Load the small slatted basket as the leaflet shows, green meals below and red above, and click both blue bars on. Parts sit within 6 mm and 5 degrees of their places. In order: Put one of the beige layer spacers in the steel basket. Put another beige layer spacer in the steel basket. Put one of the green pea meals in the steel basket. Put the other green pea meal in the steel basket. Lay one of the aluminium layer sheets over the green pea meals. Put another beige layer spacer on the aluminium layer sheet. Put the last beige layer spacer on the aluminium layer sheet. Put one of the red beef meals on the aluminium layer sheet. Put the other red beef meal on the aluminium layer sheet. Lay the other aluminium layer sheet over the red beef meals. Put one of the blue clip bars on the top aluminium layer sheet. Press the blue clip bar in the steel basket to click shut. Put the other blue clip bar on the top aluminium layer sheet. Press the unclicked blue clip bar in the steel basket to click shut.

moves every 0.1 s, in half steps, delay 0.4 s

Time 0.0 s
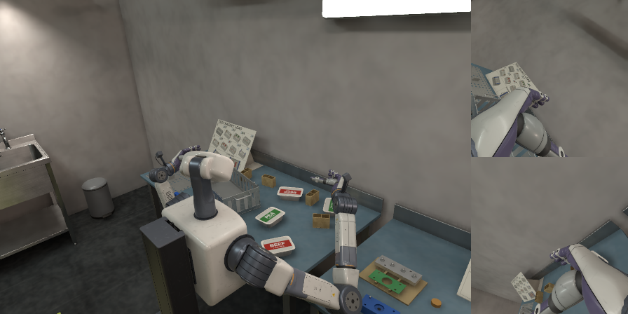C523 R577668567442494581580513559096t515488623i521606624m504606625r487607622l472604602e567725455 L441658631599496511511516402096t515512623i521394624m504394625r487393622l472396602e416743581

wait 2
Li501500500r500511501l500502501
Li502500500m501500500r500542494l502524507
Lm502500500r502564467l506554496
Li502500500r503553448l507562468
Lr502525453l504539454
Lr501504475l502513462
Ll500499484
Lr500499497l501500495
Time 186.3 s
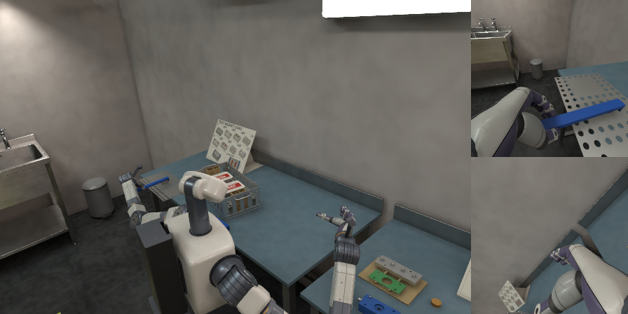C523 R575685523457494590589513543096t515488623i521606624m504606625r487607622l472604602e546745419 L336738705540581543568505427017t515470625i523438625m506438625r490457556l478458550e366726595

L502496501
L505490504
L514474502500502500500
L527454494500504500500e508504509
L540450485500512500500
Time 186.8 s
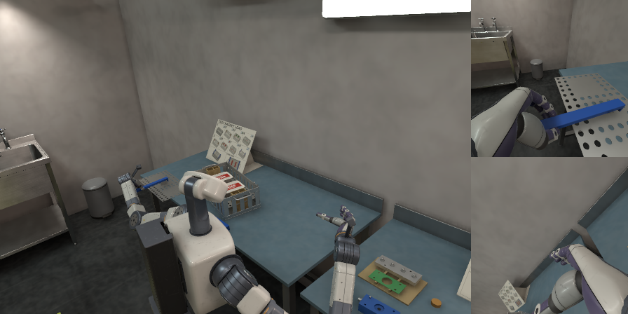C523 R575685523457494590589513543096t515488623i521606624m504606625r487607622l472604602e546745419 L336738705540581543568505427017t515470625i523438625m506438625r490457556l478458550e366726595

L548464481501524498500
L550484480499536498500
L552494480499542498500
L553496483499542498500
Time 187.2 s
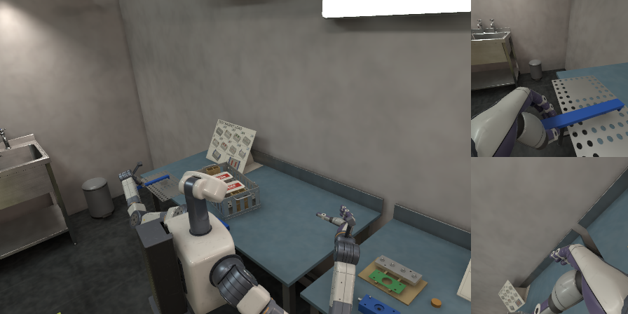C523 R575685523457494590589513543096t515488623i521606624m504606625r487607622l472604602e546745419 L341731704541581542566505425017t515470625i523438625m506438625r490457556l478458550e367726596

L556498482499542498500
L554498481499542498500
L554500481499542498500
L554500481499540498500
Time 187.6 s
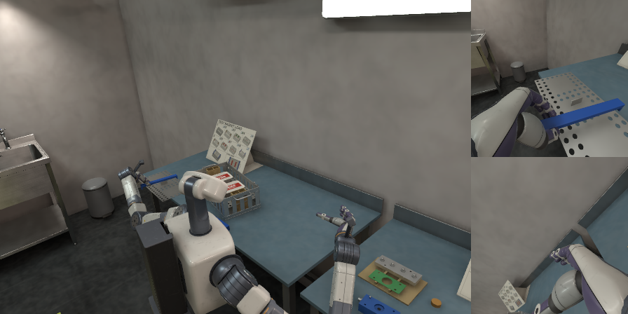C523 R575685523457494590589513543096t515488623i521606624m504606625r487607622l472604602e546745419 L350729700550581531548504412017t515470625i523438625m506438625r490457556l478458550e367726596

L554500481499540498500
L556500482498542499500
L556500482498542499500
L556500482499540498500
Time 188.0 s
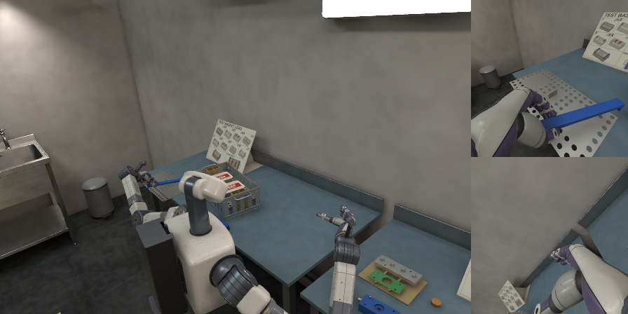C523 R575685523457494590589513543096t515488623i521606624m504606625r487607622l472604602e546745419 L362729696558581513518503402017t515470625i523438625m506438625r490457556l478458550e368725598

L554500481499540498500
L553502483498540499500
L555502483498540499500
L558504482498540499500e507482519
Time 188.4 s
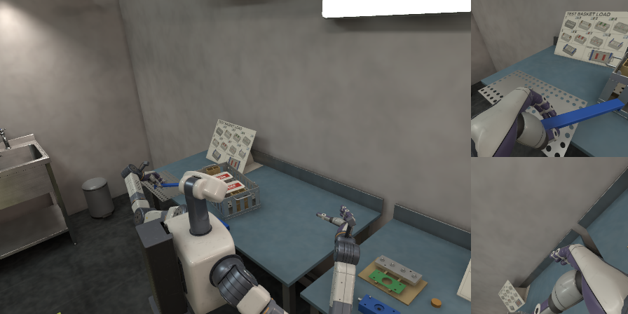C523 R575685523457494590589513543096t515488623i521606624m504606625r487607622l472604602e546745419 L372729692559580497493502400017t515470625i523438625m506438625r490457556l478458550e370724600

L558506480498542499500
L556512482498542499500
L553516483498540499500
L551524484498540499500
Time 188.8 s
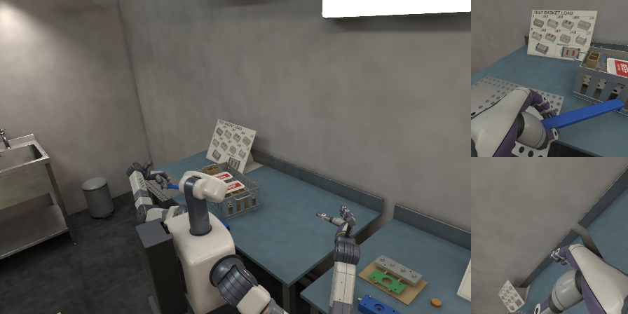C523 R575685523457494590589513543096t515488623i521606624m504606625r487607622l472604602e546745419 L383729688557580480466501406017t515470625i523438625m506438625r490457556l478458550e373722604

L546530485498540499500
L537536488498532499500
L525538493498518499500
L512538495
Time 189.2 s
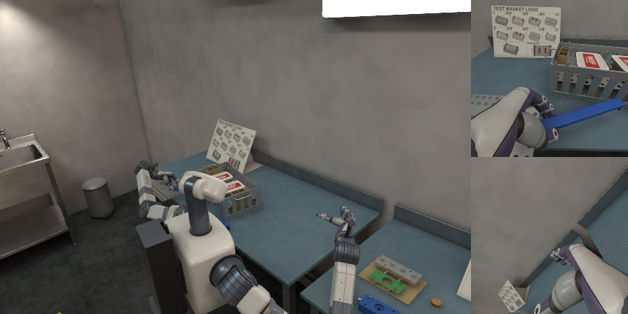C523 R575685523457494590589513543096t515488623i521606624m504606625r487607622l472604602e546745419 L395733683547580462438500422017t515470625i523438625m506438625r490457556l478458550e376720609

L503538497500502500500
L501528498t501490498i500504499m499504499
L500514500t501500500i500501500m500501500
Lt500502500i500498500m500498500
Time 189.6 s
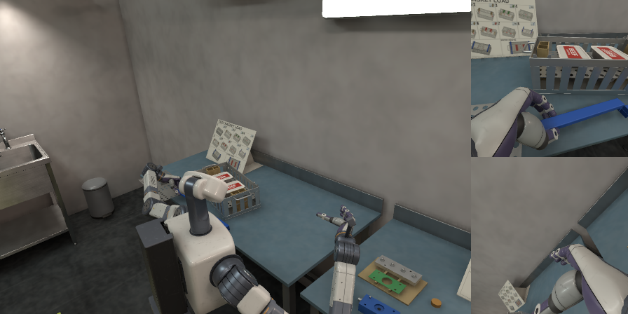C523 R575685523457494590589513543096t515488623i521606624m504606625r487607622l472604602e546745419 L401739681541579455427499432017t515470625i523438625m506438625r490457556l478458550e379719611

Lt500504500i500496500m501496500
Lt500508500i500491500m500491500r500501502l500501501
Lt500507499r501504504l501502505
Lt500504499i500495500r500501505l500501504
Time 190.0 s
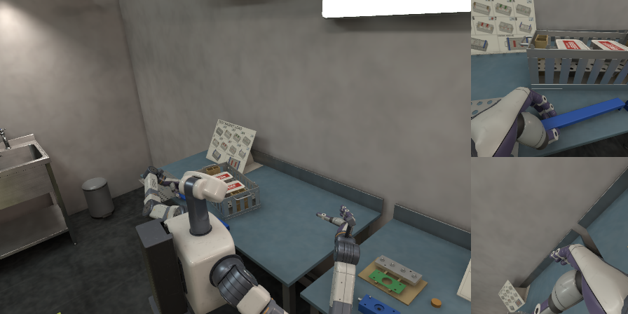C523 R575685523457494590589513543096t515488623i521606624m504606625r487607622l472604602e546745419 L401744681541579455426499432019t515471625i523437626m506438626r490457556l478458550e379722611

Li500499500r500501503l501502504
Lt500499500r500499505l501501504
Ll501501504
Ll500500504
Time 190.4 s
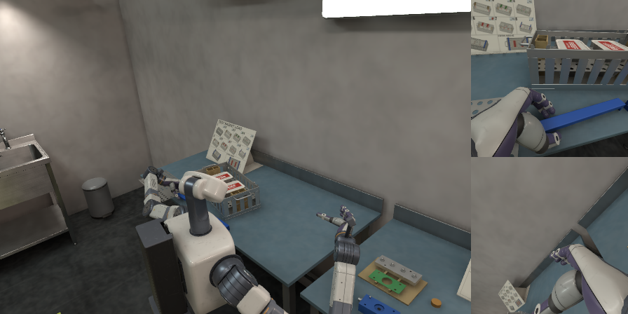C523 R575685523457494590589513543096t515488623i521606624m504606625r487607622l472604602e546745419 L401744681541579455426499432035t515479624i523428626m506429626r490460559l478460554e379722611

Lr500500502l500500502
hold
hold
L500484500r500501501
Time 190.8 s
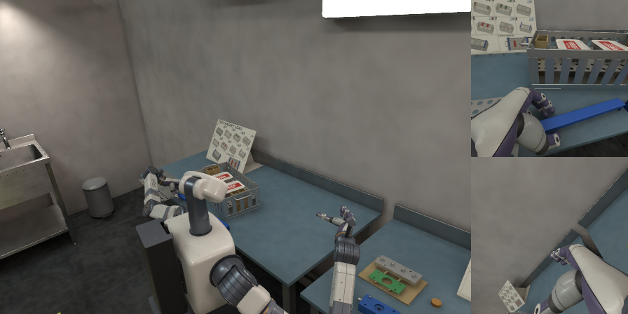C523 R575685523457494590589513543096t515488623i521606624m504606625r487607622l472604602e546745419 L401744681541579455426499432034t515478624i523429626m506428626r490459564l479461559e379722611

L500468500500498500500t500495500i500506500m500506500
L498452501501490498500
L494446505499480498500e486496490
L483446516499470496500t500497499m500502499e485494489
L473452527499464496500t500492498i500505499m500504498r500500498l500500498
L465464538502462494500t500498499i500502499m500502499r499500500l501500500
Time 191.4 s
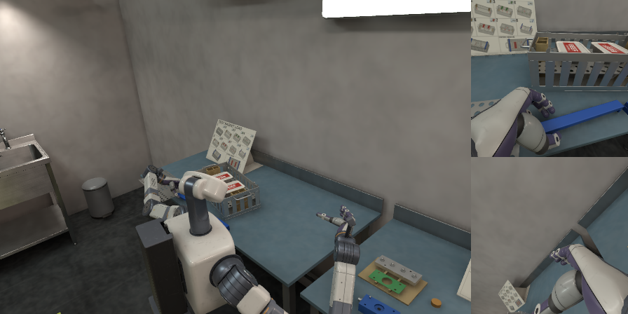C523 R575685523457494590589513543096t515488623i521606624m504606625r487607622l472604602e546745419 L401740681541579455427499431029t515476624i523431626m506431626r490460566l479461560e379721611

L461474545501460496500t500494499i500504499m500504499r500500498l500500499
L456484547501460496500t499503501i500497500m500498501r500500501l500500501
L456488549501460496500
L456494547501460496500
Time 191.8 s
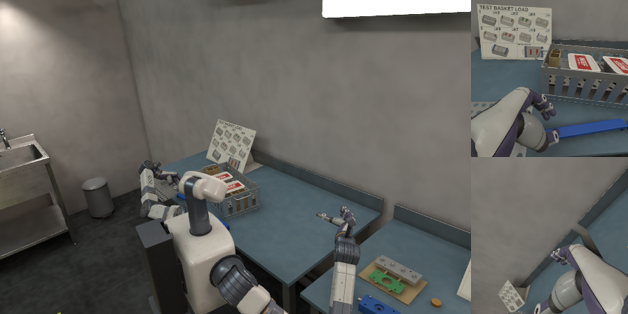C523 R575685523457494590589513543096t515488623i521606624m504606625r487607622l472604602e546745419 L397730685552578465443501418018t516469623i523437625m506436624r490460565l479461559e376719609

L458496548503460497500t500502501
L456500549503458497500
L456502549503458497500
L456502549503458497500
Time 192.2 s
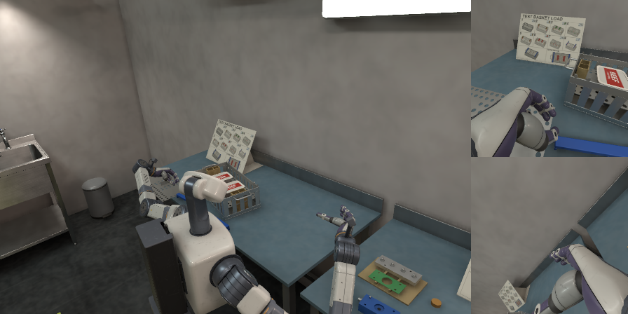C523 R575685523457494590589513543096t515488623i521606624m504606625r487607622l472604602e546745419 L390726694561577479465503407019t515470624i523436625m506436625r490460565l478461559e376718610

L458502550505460497500e495500494
L460502548505460497500
L458504548505458497500
L458502548505458497500
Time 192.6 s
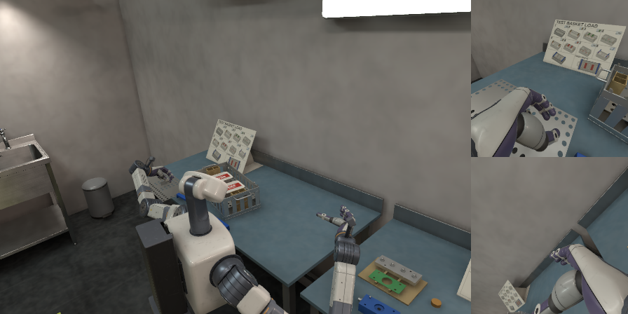C523 R575685523457494590589513543096t515488623i521606624m504606625r487607622l472604602e546745419 L380726705566575500495505400022t515472625i523434625m506435625r490460566l478461559e376717610

L458504550505458497500
L459502550504460499500
L462502549504460499500
L466502544504464499500
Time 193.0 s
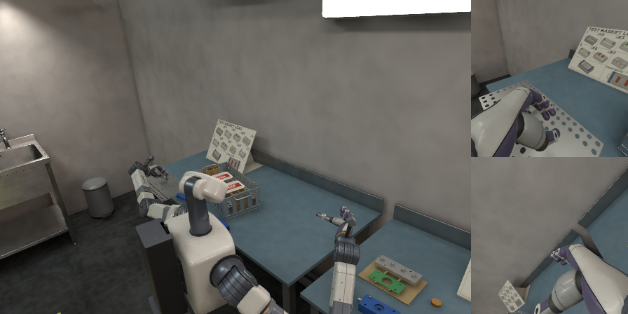C523 R575685523457494590589513543096t515488623i521606624m504606625r487607622l472604602e546745419 L372726715565573521523507403022t515472625i523434625m506435625r490460566l478461559e376717609

L472502535504470499500
L483502522502482501500
hold
hold
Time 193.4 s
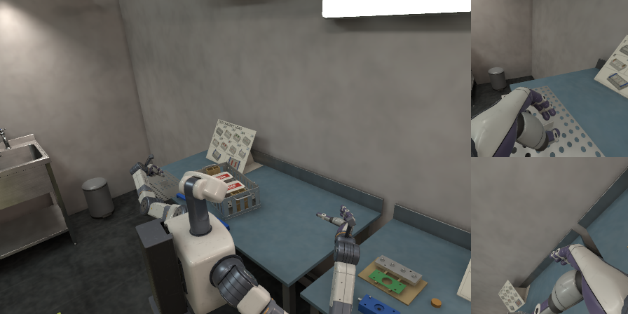C523 R575685523457494590589513543096t515488623i521606624m504606625r487607622l472604602e546745419 L365726725559571538545509411022t515472625i523434625m506435625r490460566l478461559e377716611

hold
L508524507
L514550510
L513566512
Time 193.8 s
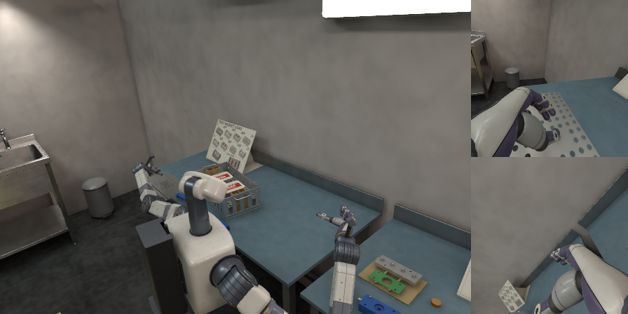C523 R575685523457494590589513543096t515488623i521606624m504606625r487607622l472604602e546745419 L360727730553570547557510419022t515472625i523434625m506435625r490460566l478461559e378714613

L508566509
L505558504
L502548501
L500528500
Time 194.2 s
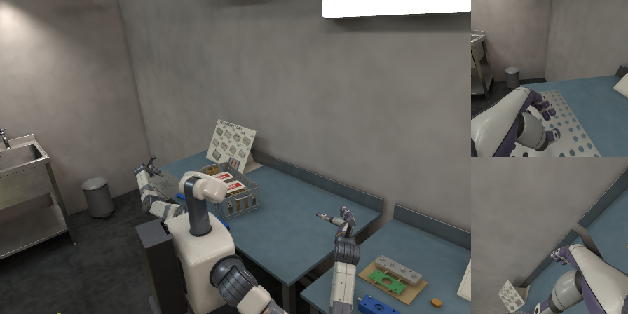C523 R575685523457494590589513543096t515488623i521606624m504606625r487607622l472604602e546745419 L362731731553571547557511419022t515472625i523434625m506435625r490460566l478461559e379716613

hold
hold
Lt500494500i500503501m500504501
hold
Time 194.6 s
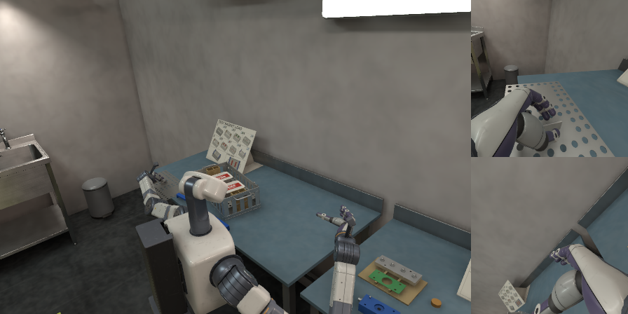C523 R575685523457494590589513543096t515488623i521606624m504606625r487607622l472604602e546745419 L363744732553571547557510419022t515472625i523434625m506435625r490460566l478461559e382720613

Lt500494500i500504500m500505500
Lt500495500i500506500m500506500
Lt500495500i500506500m500506500
Lt500495500i500506500m500506500
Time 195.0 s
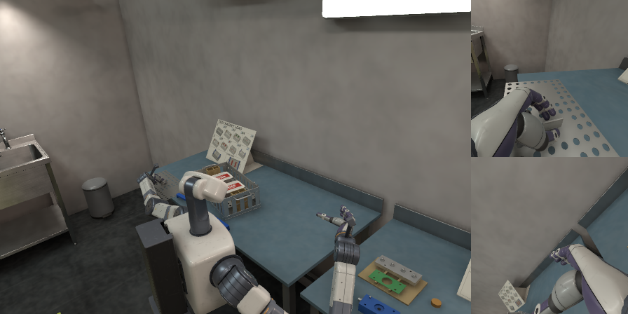C523 R575685523457494590589513543096t515488623i521606624m504606625r487607622l472604602e546745419 L363744732553571547557510419018t515469625i523435626m506436626r490460566l478461559e382720613

Lt500495499i500507499m500506499
Lt500495499i500506499m500506499
Lt500496499i500502499m500502499
Lt501490497i499504498m499504498r500500499l501500499
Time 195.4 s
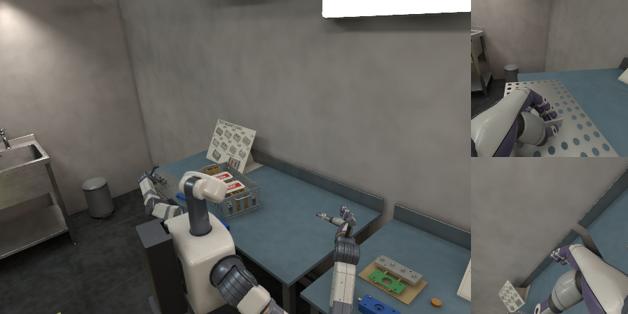C523 R575685523457494590589513543096t515488623i521606624m504606625r487607622l472604602e546745419 L363744732553571547557510419005t515463625i523442626m506443626r490460566l478461559e382720613

Lt502484494i498506497m499506496r500500497l501500497
Lt502482493i498507497m499507496
Li498508497m500508496r500500497
Lr500500497l501499497
L500480500t502484494
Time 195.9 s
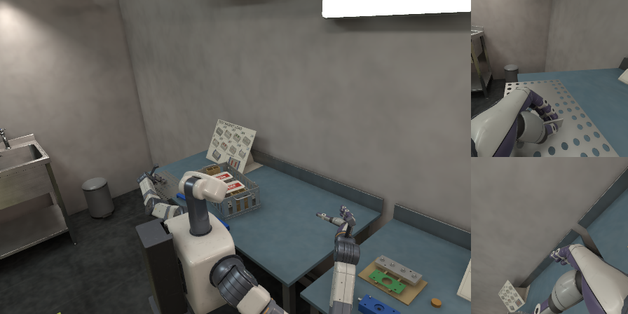C523 R575685523457494590589513543096t515488623i521606624m504606625r487607622l472604602e546745419 L363744732553571547557510419000t515461625i524445625m506446626r490460565l479461559e382720613

L501444498r500500497
L496404493r500500497l500500498e478468491
L492384479498500501500
L483388459497502503500
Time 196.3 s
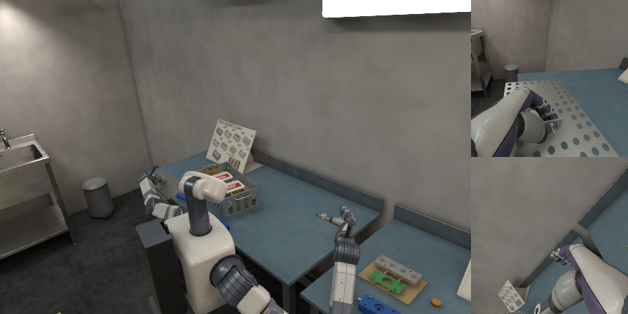C523 R575685523457494590589513543096t515488623i521606624m504606625r487607622l472604602e546745419 L363744732553571546557510419000t515460624i523445625m507446625r490460561l479460555e381720613

L473404437494504505500r500499498l500499498e473498473
L479426418494504505500e469524463
L510438407495504503500
L543448407495504503500r499499499l500499499
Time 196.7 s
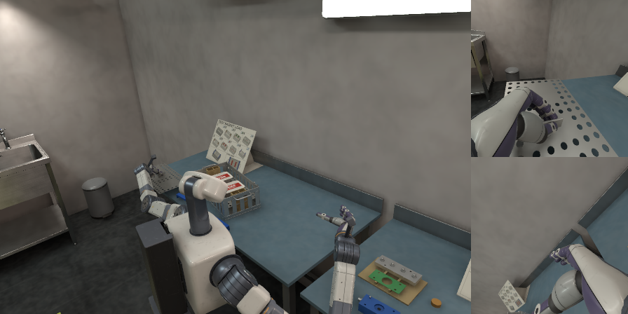C523 R575685523457494590589513543096t515488623i521606624m504606625r487607622l472604602e546745419 L361724728553572546557510418000t515460624i523445625m507446625r491460558l479460553e377714611

L572452415494504505500
L589458427494506505500
L600462434493506504500r500498500
L603464437493506502500e491504487
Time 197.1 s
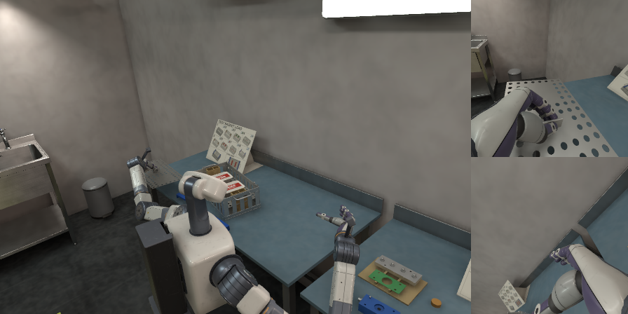C523 R575685523457494590589513543096t515488623i521606624m504606625r487607622l472604602e546745419 L362711711552575542555509417000t515460624i523445625m507446625r490459557l479459551e370721603

L606464441493506502500e497502495
L605468444493506504500e514506515
L608468449494506505500e521502525
L610468454494504505500
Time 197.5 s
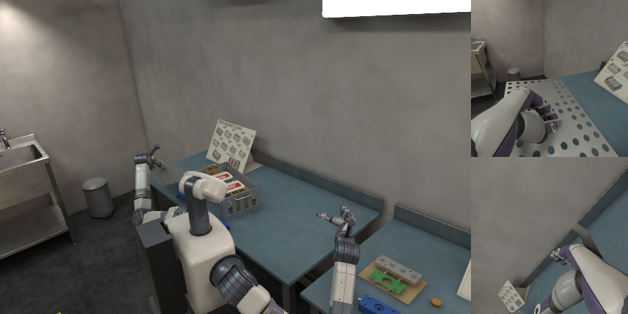C523 R575685523457494590589513543096t515488623i521606624m504606625r487607622l472604602e546745419 L381703698550578538553508415000t515460624i523445625m507446626r490457556l478458551e368725598

L613470457494504505500
L615472460493506504500
L617476465493506504500
L618478469494506505500
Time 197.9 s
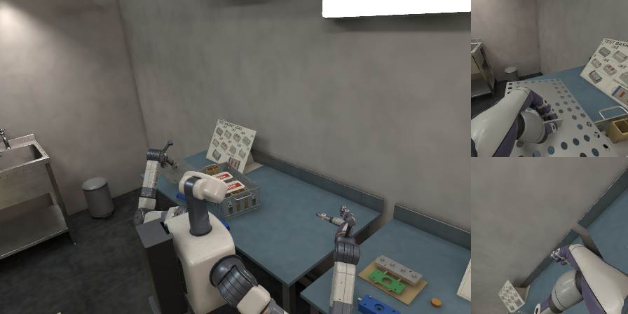C523 R575685523457494590589513543096t515488623i521606624m504606625r487607622l472604602e546745419 L399698689549580535550506414000t515460624i523445625m507446626r490457556l478458551e370725600

L619478474495504503500e525452541
L618478476495504503500
L618480478494504505500i499507498
L619482480494506505500
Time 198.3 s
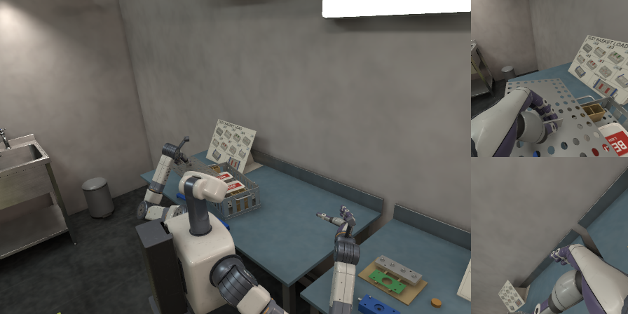C523 R575685523457494590589513543096t515488623i521606624m504606625r487607622l472604602e546745419 L425692680547583529548504412000t515460624i523445625m507446626r490457556l478458551e375718608

L621486481494506505500
L606500482494504505500
L580522485496504505500
L545530491
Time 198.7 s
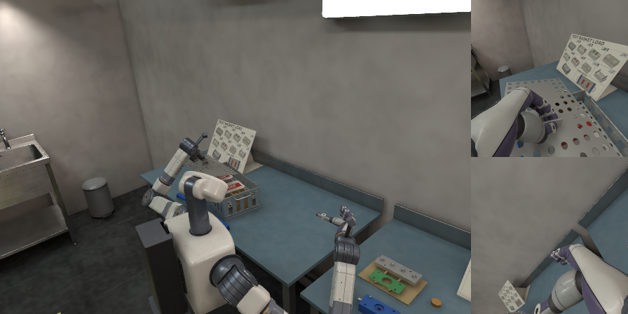C523 R575685523457494590589513543096t515488623i521606624m504606625r487607622l472604602e546745419 L448689676545586525545503411000t515460624i523445626m507446626r490457556l478458551e383706618

L518518497
hold
hold
hold
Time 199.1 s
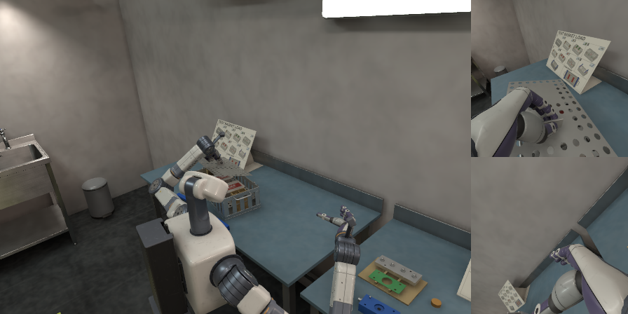C523 R576685523457494590589513543096t515488623i521606624m504606625r487607622l472604602e546745419 L465692673543588522543502410000t515460624i523445626m507446626r490457556l478458551e389699623

hold
L499522498498496501500
L499546498498494501500
L500554500498494501500
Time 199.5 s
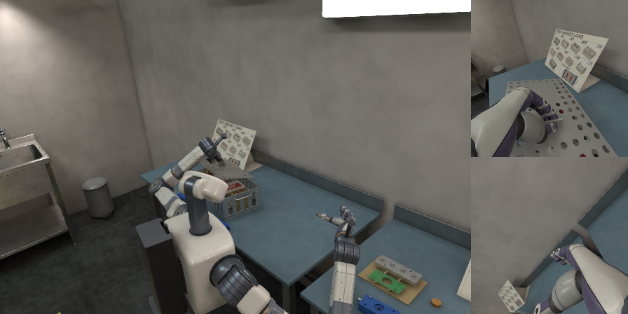C523 R575685523457494590589513543096t515488623i521606624m504606625r487607622l472604602e546745419 L466693673543588522543502410000t515460624i523445626m507446626r490457556l478458551e389699623

L499542504
L496528507
L493520508502500501500e494518494
L498516506506500502500
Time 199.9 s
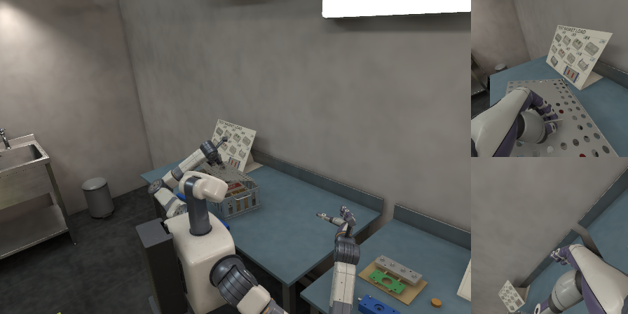C523 R575685523457494590589513543096t515488623i521606624m504606625r487607622l472604602e546745419 L466700673542588522545501411000t515460624i523445626m507446626r490457556l478458551e388701621

L504516499509500505500
L507520496511500505500
L510518495510500503500
L511514497508500500500
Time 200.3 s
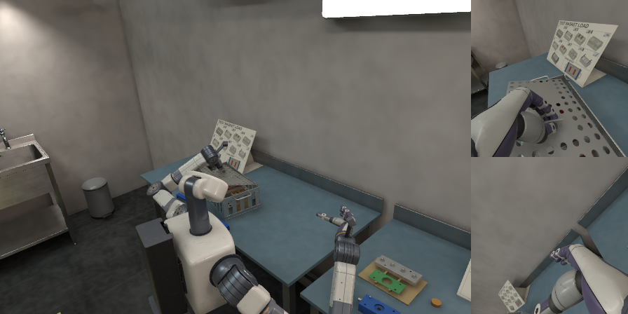C523 R575685523457494590589513543096t515488623i521606624m504606625r487607622l472604602e546745419 L465705674542588523546501411000t515460624i523445626m507446626r490457556l478458551e386703620

L511508499506500494500
L503508497509500486500
L493510496511500478500
L487512494514500475500e470556468
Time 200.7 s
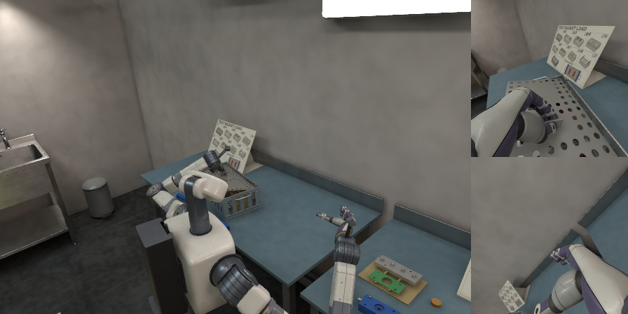C523 R575685523457494590589513543096t515488623i521606624m504606625r487607622l472604602e546745419 L467709674539587528545508411000t515460624i523446626m507446626r490457556l478458551e386705620

L487512494511500476500
L491510495510500480500m498509495
L495508496507500485500
L497506497505500491500
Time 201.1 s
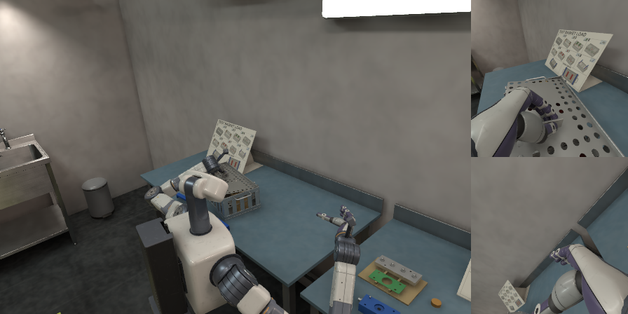C523 R575685523457494590589513543096t515488623i521606624m504606625r487607622l472604602e546745419 L467711674550579535547510412000t515460624i523446626m507446626r490457556l478458551e381711616

hold
hold
hold
L500500500500500500500
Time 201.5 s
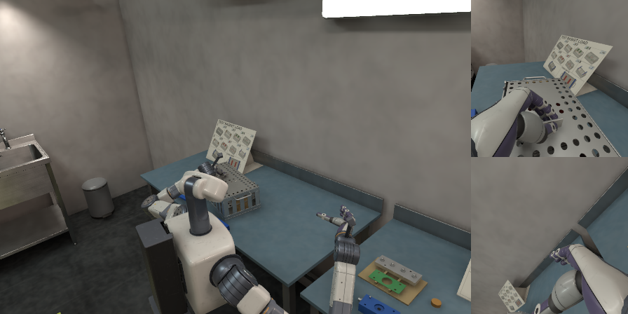C523 R575685523457494590589513543096t515488623i521606624m504606625r487607622l472604602e546745419 L466712673558572539548509413000t515460624i523445626m505446625r490457556l478458551e379717612

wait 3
Lt501490497i499504499m500505498
Lt500498500i500501500m500501500
Lt500502500i500498500m500498500
Lt500504500i500496500m500496500
Lt500508499i500492499m500492499r500501501l500501501
Lt500510499i500491499m500491499r500502504
Lt500507500i500494500m501493500l500501504
Lm501497500r500503504l500501503
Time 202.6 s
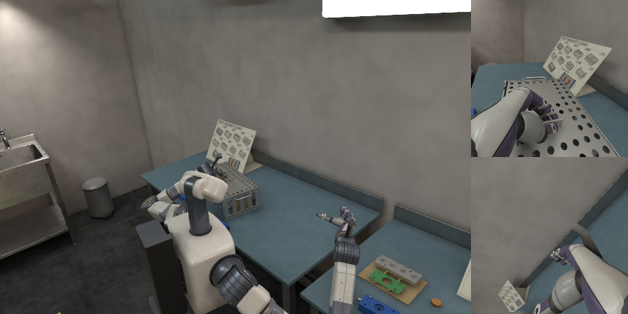C523 R575685523457494590589513543096t515488623i521606624m504606625r487607622l472604602e546745419 L466712673558571540548509413003t515462625i524443626m505444626r490457556l478458551e378718611

L500492500r500501505l501501506
L500474500
L500458500t500507500i500493500m500493500r500499503l500500503
L500448500r500500502l500500502
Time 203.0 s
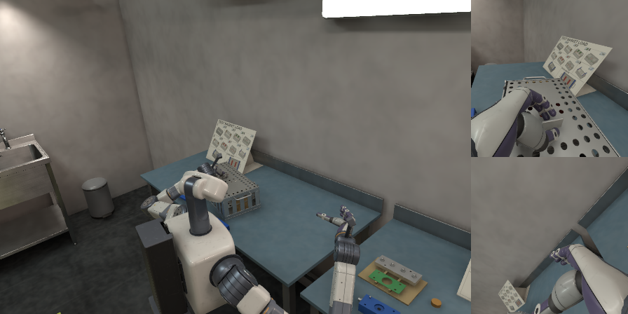C523 R575685523457494590589513543096t515488623i521606624m504606625r487607622l472604602e546745419 L466712673558571540548509413020t515471624i524435625m506436625r490459560l478460553e378718611

L500448500r500500502
L500452500t500502500i500498500
L502462501
L500478500
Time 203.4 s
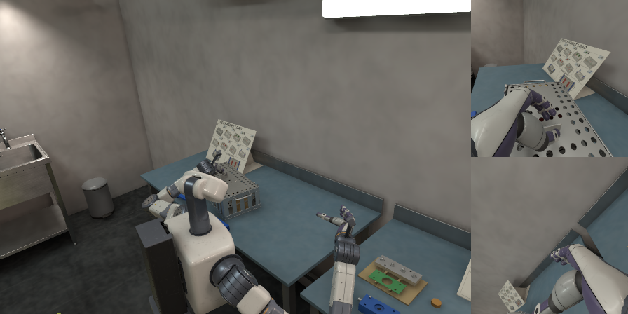C523 R575685523457494590589513543096t515488623i521606624m504606625r487607622l472604602e546745419 L466706673558571540548509413027t515474625i523432626m506432625r490460564l478460558e379717613

hold
hold
hold
R500496500 L500498500
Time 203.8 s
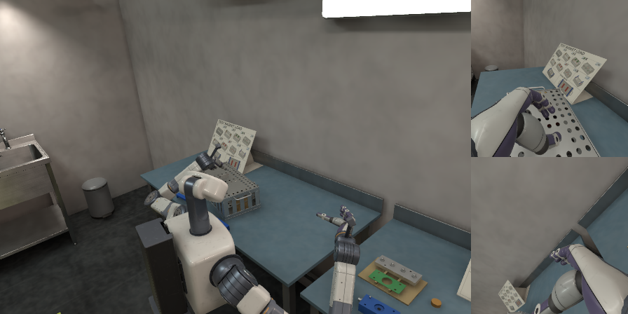C523 R575685523457494590589513543096t515488623i521606624m504606625r487607622l472604602e546745419 L466697673558571540548510413034t515478625i524428626m506429625r490460566l478461559e383713616

R500490500e500490500 L500490500e498484499
R500482500e500480500 L500480500e498474499
R500474500e498472499 L500472500e498468499
R500466500e498464499 L500466500e500464500
R500456500e500456500 L500458500e500456500
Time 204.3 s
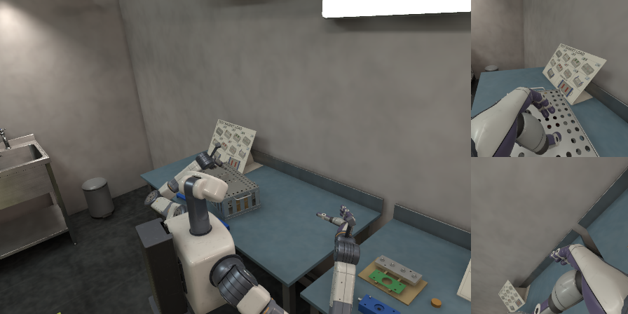C523 R575684523457494590589513543096t515488623i521606624m504606625r487607622l472604602e546745419 L466697673558571540548509413034t515478625i524428626m506429625r490460566l478461559e382712616

R500450500e502452501 L500450500e501452502
R500444500e508448502 L501442498e505450506
R500448500e506452502 L500448500e505452504
R500454500e502456501 L500454500e501456502
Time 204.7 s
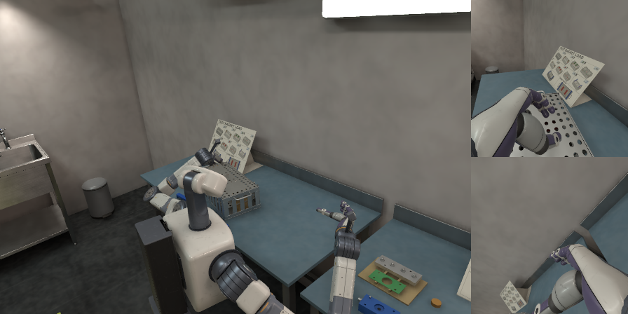C523 R575677523457494590589513543096t515488623i521606624m504606625r487607622l472604602e546738419 L466690673558571540548509413034t515478625i524428626m506429625r490460566l478461559e382705616

R500460500e498460499 L500460500e500458500
R500458500e498458499 L500460500e500458500
R500456500e500456500 L500456500e500456500
R500456500e500456500 L500456500e500456500
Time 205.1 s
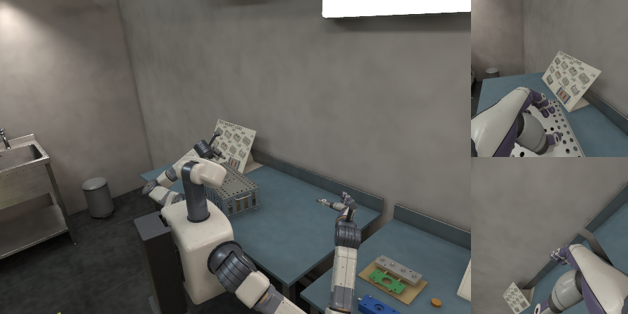C523 R575667523457494590589513543096t515488623i521606624m504606625r487607622l472604602e547728419 L466679673558571540548509413034t515478625i524428626m506429625r490460566l478461559e383696617

R500456500e500456500 L500456500e502456501
R500456500e500456500 L500456500e500456500
R500456500e500458500 L500458500e500456500
R500458500e500458500 L500458500e500456500
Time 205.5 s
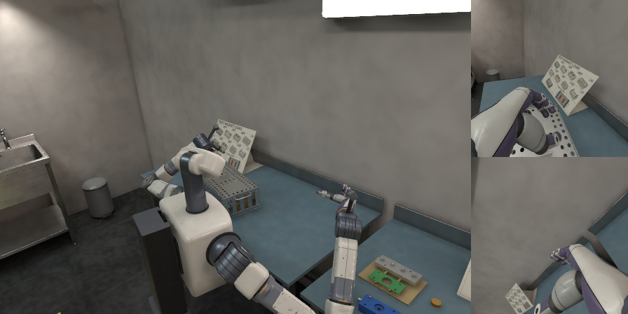C523 R575658523457494590589513543096t515488623i521606624m504606625r487607622l472604602e547719419 L466671673558571540548509413034t515478625i524428626m506429625r490460566l478461559e383687617

R500458500e500458500 L500458500e502458501
R500458500e500458500 L500458500e502458501
R500458500e500458500 L500458500e500458500
R500458500e498458499 L500458500e500456500
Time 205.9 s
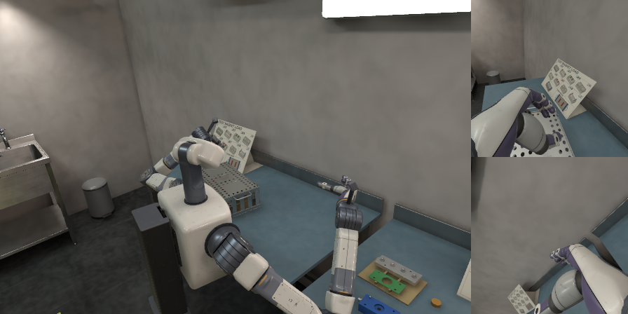C523 R575649523457494590589513543096t515488623i521606624m504606625r487607622l472604602e547711419 L466662673558571540548509413034t515478625i524428626m506429625r490460566l478461559e383678617

R500460500e498458499 L500458500e500456500
R500456500e500456500 L500456500e502456501
R500456500e500456500 L500456500e500456500
R500454500e500456500 L500456500e500456500
